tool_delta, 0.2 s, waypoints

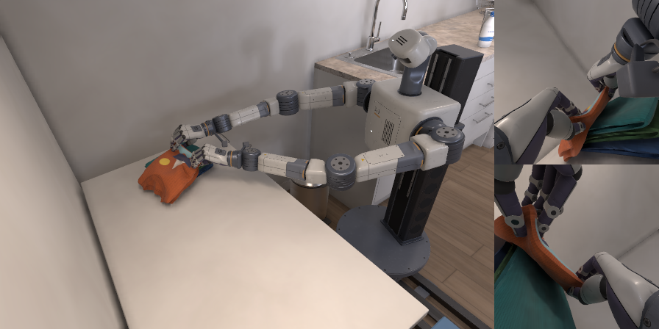R -351 685 1068, -80 59 -12, -44 -70 -56, 3, tips 16 34 126, 22 52 126, 3 52 127, -13 47 122, -28 49 110. L -252 692 973, -82 56 10, 56 83 -6, 4, tips 16 -34 126, 21 -53 126, 4 -53 126, -13 -48 122, -28 -49 109. Base. Camera 1567, -5 59 80, 100 8 0

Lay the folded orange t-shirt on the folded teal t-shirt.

R488490500501500502497t501524492i498485494m501492496r500500500l500500500 L516500504500500500496t502476491i499514495m500506497r500502499l500499500 B500500500
